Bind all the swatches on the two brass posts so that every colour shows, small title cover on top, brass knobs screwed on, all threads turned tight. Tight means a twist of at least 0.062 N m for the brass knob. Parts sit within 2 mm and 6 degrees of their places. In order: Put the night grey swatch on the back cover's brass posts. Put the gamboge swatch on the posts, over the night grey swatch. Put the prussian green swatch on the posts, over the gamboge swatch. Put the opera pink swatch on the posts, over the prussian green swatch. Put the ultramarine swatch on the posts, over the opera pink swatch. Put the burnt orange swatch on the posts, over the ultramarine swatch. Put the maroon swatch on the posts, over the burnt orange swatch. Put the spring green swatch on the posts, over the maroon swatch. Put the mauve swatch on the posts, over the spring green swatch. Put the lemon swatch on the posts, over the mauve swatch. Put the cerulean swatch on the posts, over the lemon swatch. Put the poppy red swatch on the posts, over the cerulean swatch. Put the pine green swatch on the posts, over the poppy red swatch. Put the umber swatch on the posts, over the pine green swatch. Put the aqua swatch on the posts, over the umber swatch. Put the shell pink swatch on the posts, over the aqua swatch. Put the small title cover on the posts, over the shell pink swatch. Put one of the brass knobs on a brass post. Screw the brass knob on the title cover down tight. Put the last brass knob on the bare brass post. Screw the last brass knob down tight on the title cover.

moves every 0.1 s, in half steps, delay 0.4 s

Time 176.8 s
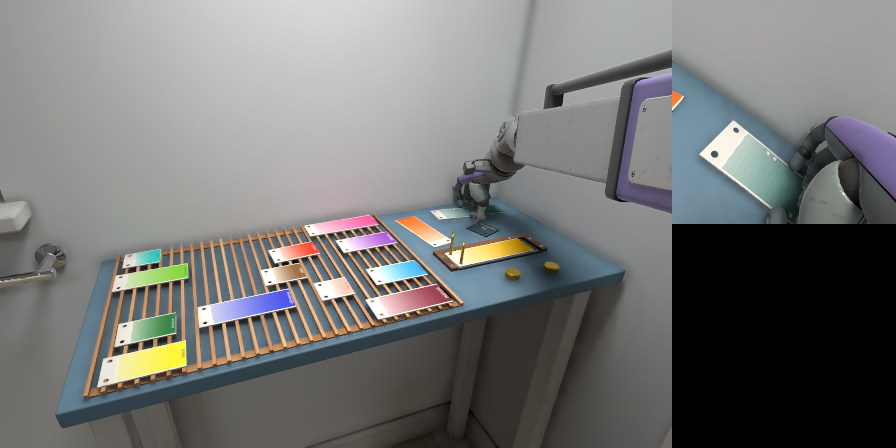C526 R569598458500600500478500597019t517522605i517576605m506536586r491531579l482532570e576542407

Rt500502499
hold
Rm500500499
R502498498
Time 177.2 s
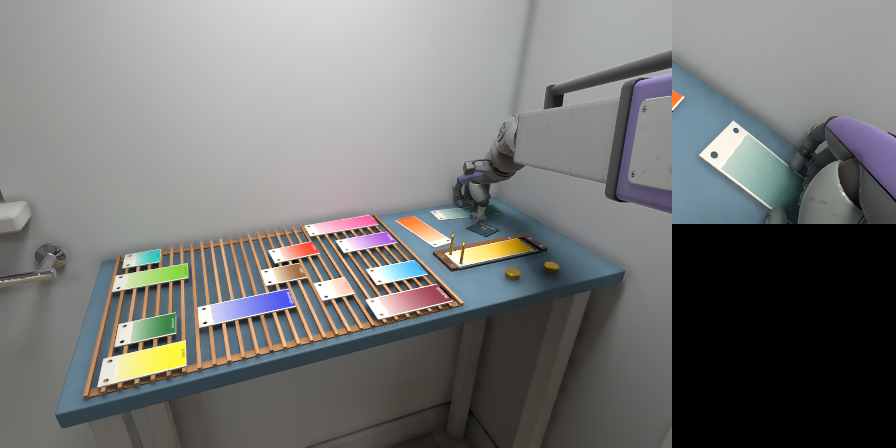C526 R569598458500600500478499597019t517521605i517576605m507535584r492531575l482532568e576542407

R502494498
R502484498
R501468496
R500444488
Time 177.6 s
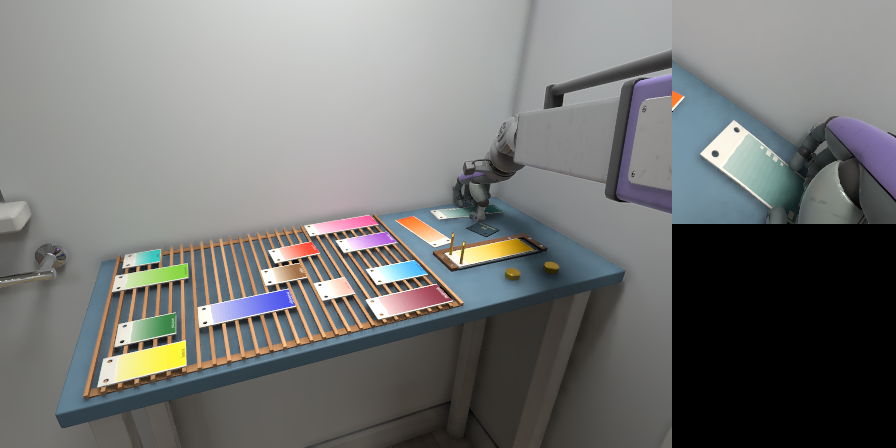C526 R569598458500600501478499597018t517522605i517576605m507535582r492530575l482532567e576542407

R500426474500498500500
R500422449500496500500
R500432425500494500500
R500450405500494500500
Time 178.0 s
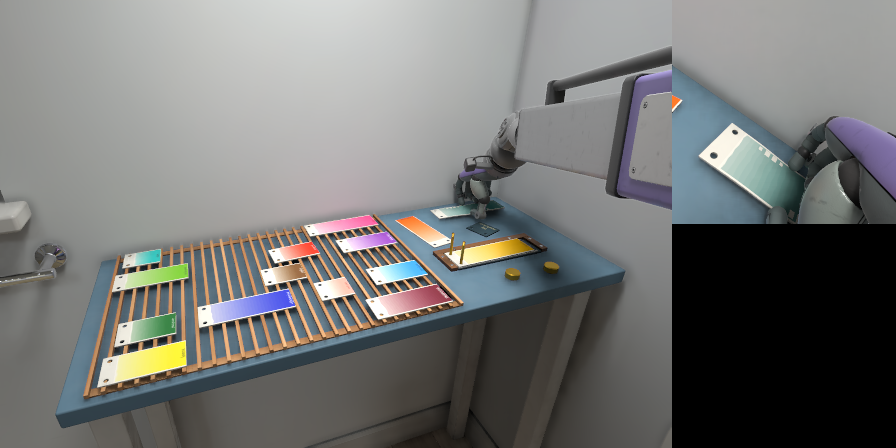C526 R570596457500600500478500597018t517522604i516576606m507535582r492530575l482532567e576539407

R501470395500492500500
R502486391498492500500
R502496391498492500500
R503500399498494500500
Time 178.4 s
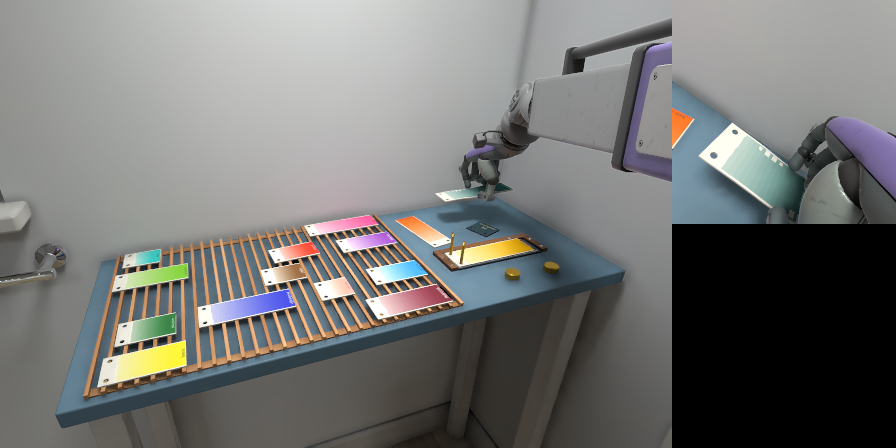C526 R570581447500600501475499597018t517522604i516576606m507535582r492530575l482532567e577525393

R501502409500494500500
R501506433500494502500
R502510454
R502508478
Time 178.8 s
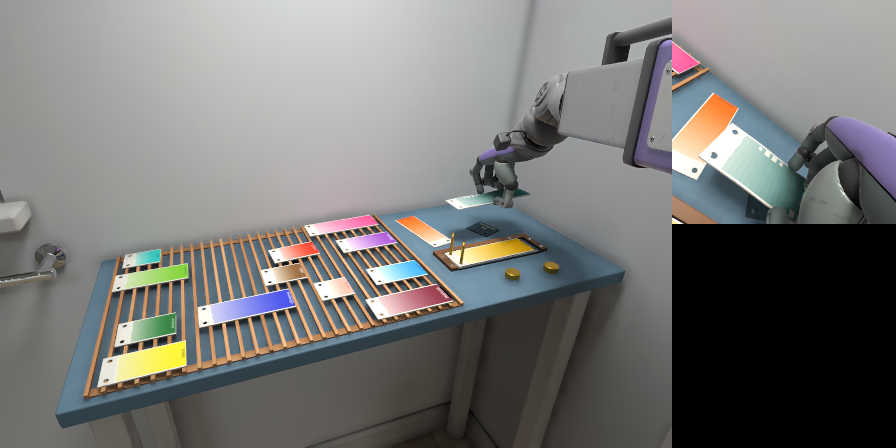C526 R570578426500600500470500595018t517522604i516576606m507535582r492530575l482532567e578523373

hold
hold
R500498500
hold
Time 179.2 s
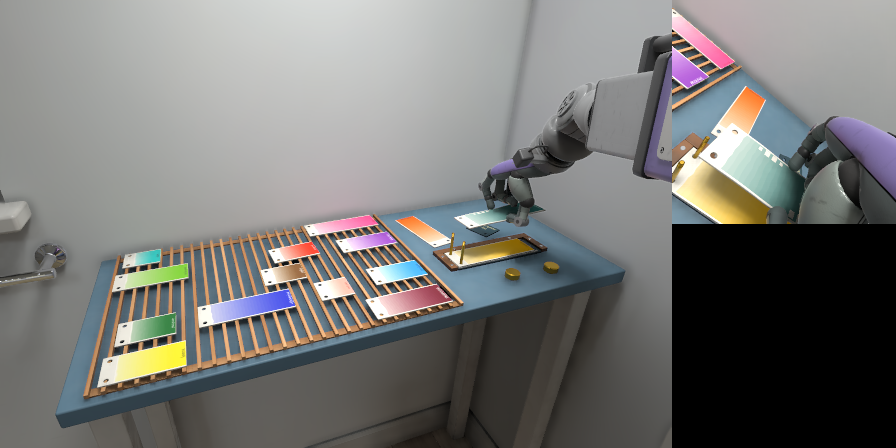C526 R570579414500600501467499594018t517522604i516576606m507535582r492530575l482532567e578524365

R496500497
R491508494500498502500
R487512494497498504500
R485514491497498506500
R487514494
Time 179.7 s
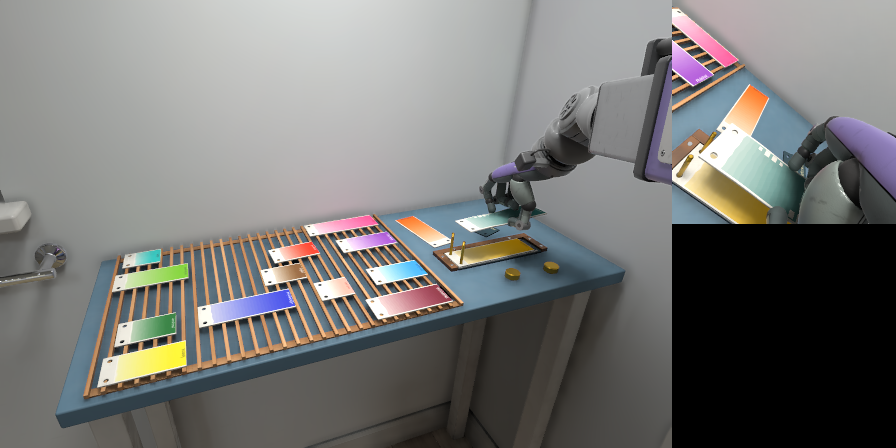C526 R570580413500600500467500594018t517522604i516576606m507535582r492530575l482532567e578525364

R493512495
R498510498
R500508498
R500508500
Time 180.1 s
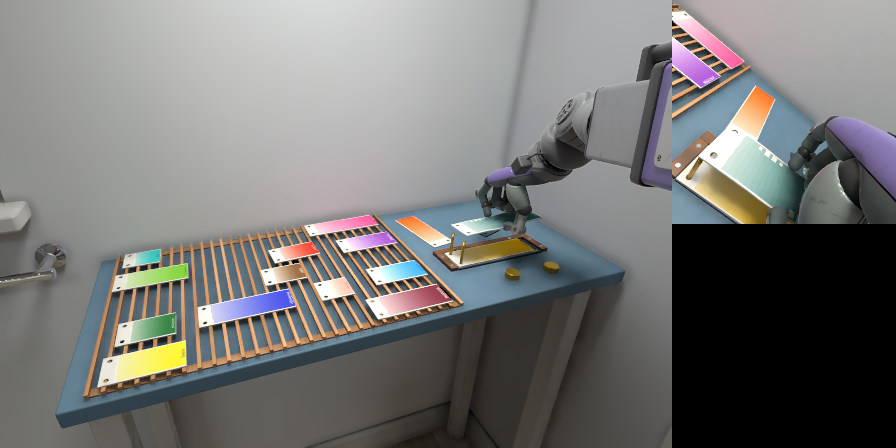C526 R567582412497600499466500594018t517522604i516576606m507535582r492530575l482532567e577527364

R500508500
R500508500
hold
hold
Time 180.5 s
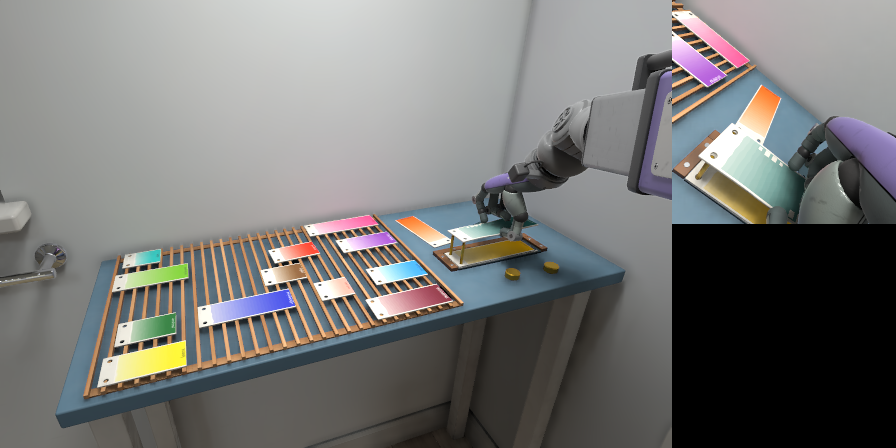C526 R567585412497600499466500594018t517522604i516576606m507535582r492530575l482532567e577529364

hold
R500502498
R500504498
R500506498
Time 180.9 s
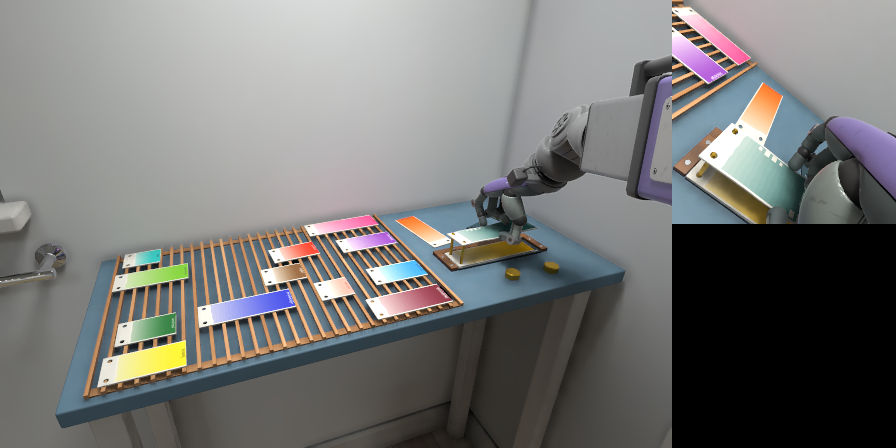C526 R567586412497600499466500594018t517522604i516576606m507535582r492530575l482532567e577530364

R500508498
R500510498
R502510498
R502510500
R500510500
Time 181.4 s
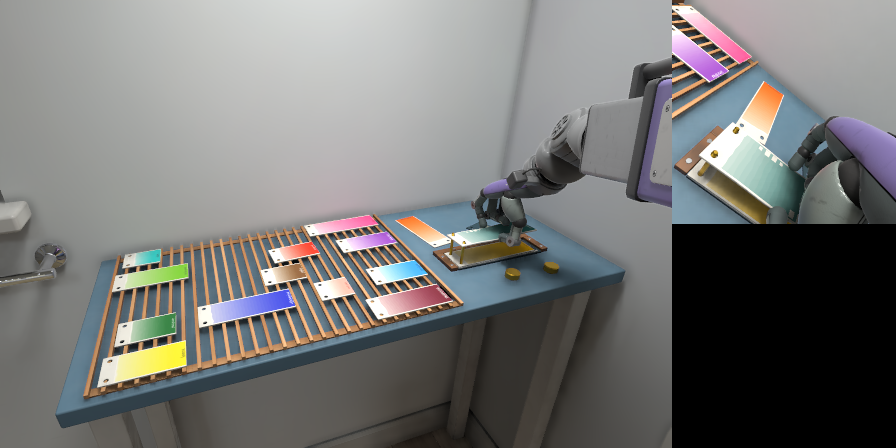C526 R567587412497600499466500594018t517522604i516576606m507535582r492530575l482532567e577531364

R500510500
R500510498
R500510498
R500510498
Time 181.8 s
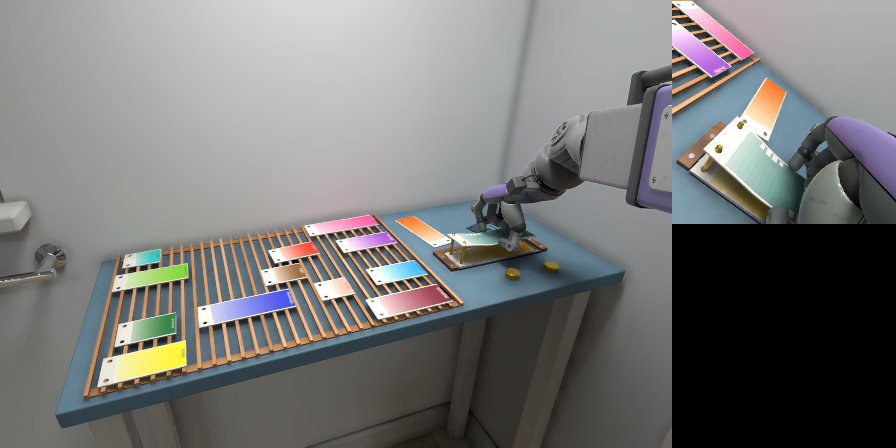C526 R567590412497600499466500594018t517522604i517576606m507535582r492530575l482532567e577533364

R500510500
R500510500
R500508498
R500508498
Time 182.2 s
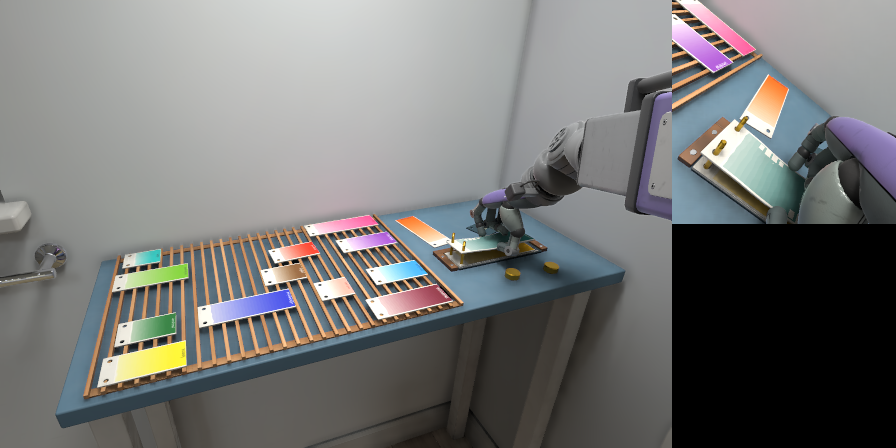C526 R567592412497600499466500594018t517522604i516576606m507535582r492530575l482532567e577535364

R500510498
R500510500
hold
hold
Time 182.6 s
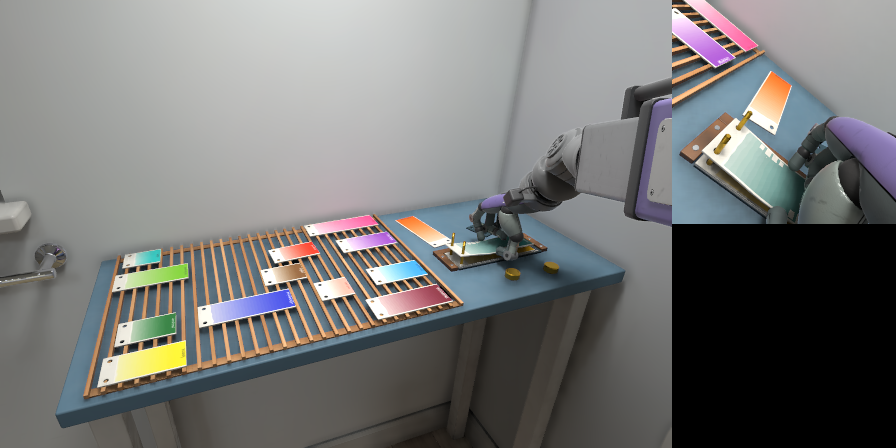C526 R567594412497600499466500594018t517522604i516576606m507535582r492530575l482532567e577536364

hold
Ri500498499
Rt500501500i500499500
Rt500499500i500501500r500500501
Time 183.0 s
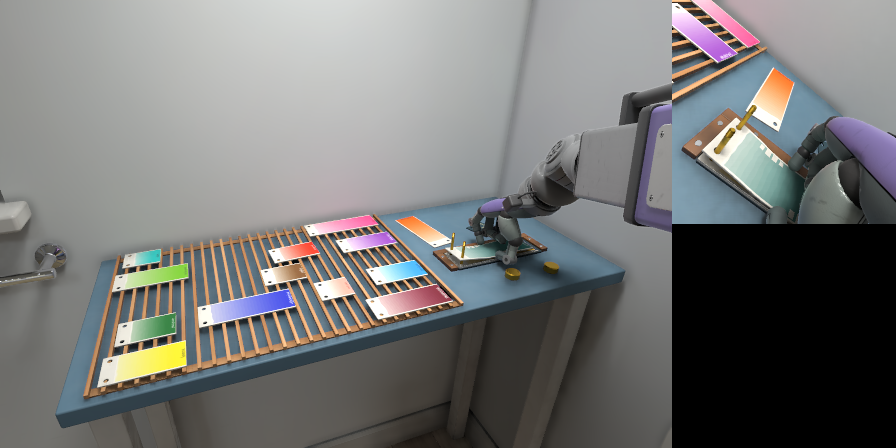C526 R567596412497600499466500594018t517522604i516576606m507535582r492530575l482532567e577538364

Rr500500501
Rt500499501i500501500r500500499
Rt499496502i499503500m500500502r500501500l500500501
Rt499495502i499503501m500501503r500501501l500500502
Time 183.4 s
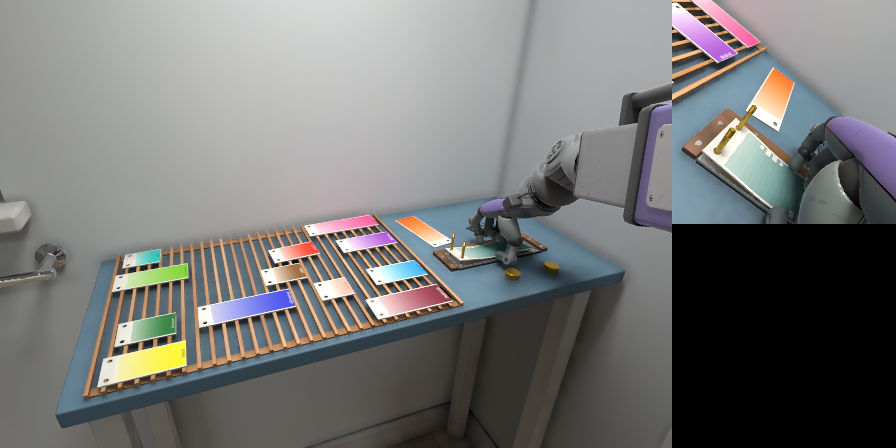C526 R567596412497600499466500594018t517522605i516576606m507535582r492530575l482532567e577538364

Ri500501500m500501503r500500502
Rt500499500i500500499m500501503l500501502
Rl500501502
Rr499500501l500501502
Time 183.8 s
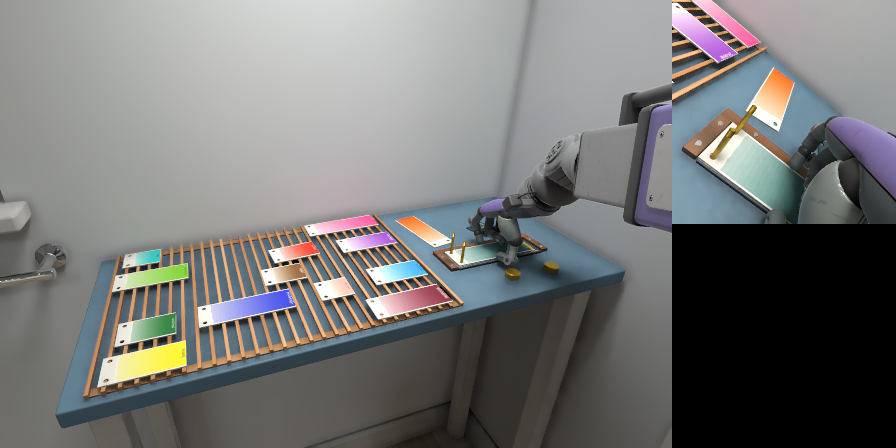C526 R567596412497600499466500594023t516518606i516579606m507535584r492531576l482532567e577538364

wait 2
R502484498
R502468498r500500499
R500444498
R500432500
R500436500
